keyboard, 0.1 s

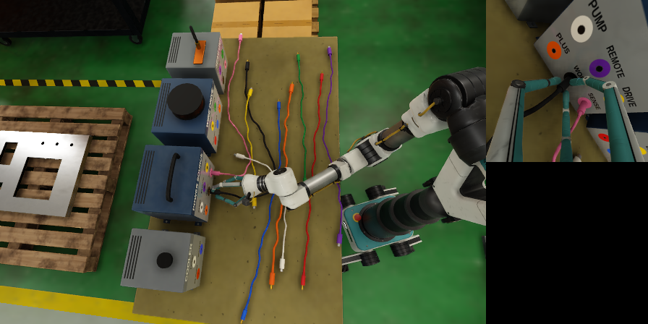R -229 1038 239, -88 47 1, -21 -41 89, 22, tips 0 -21 199, 12 6 197, -17 7 199. Base. Camera 1089, -11 94 32, 99 12 0

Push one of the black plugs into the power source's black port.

> f1 j1 x5 thumb 0 4 0 index -1 -1 0 middle 1 0 0
